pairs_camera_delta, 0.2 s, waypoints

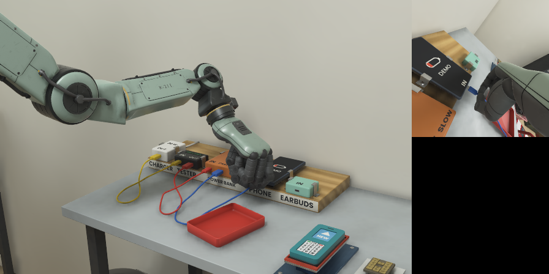R 97 118 1212, -2 97 22, 77 16 -62, 0, tips 22 47 130, 25 63 131, 8 54 76, -14 52 67. Base. Camera 543, -3 -95 -32

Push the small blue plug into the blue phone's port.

position x=+3 y=-2 z=+4 rotation rx=+0.1 ry=+0.0 rz=-0.1 thumb thumb_x=+3 thumb_y=+19 thumb_z=-12 index index_x=+4 index_y=-18 index_z=-12 middle middle_x=+0 middle_y=+0 middle_z=+0 ring ring_x=+0 ring_y=+0 ring_z=+0 | base forward=+0 left=+0 turn_left=+0.0
